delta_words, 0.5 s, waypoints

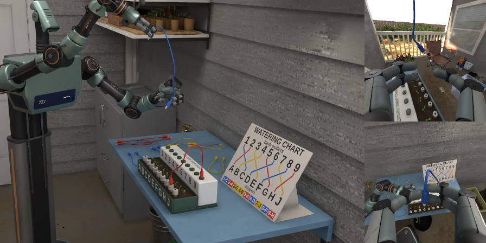R -108 173 1805, 76 62 21, 27 0 -96, 6, tips 0 -13 129, 12 9 130, -12 11 130. L -53 472 1910, -8 14 -99, -100 0 8, 28, tips 0 23 129, 12 -22 130, -12 -22 130. Base. Camera 842, 1 28 96, 100 -2 0

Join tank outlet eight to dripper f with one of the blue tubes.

R down 51 away 1 tipaway 0 close 6t500513492i500489494m500488494 L down 52t500501500i500499500m500500500 B500500500
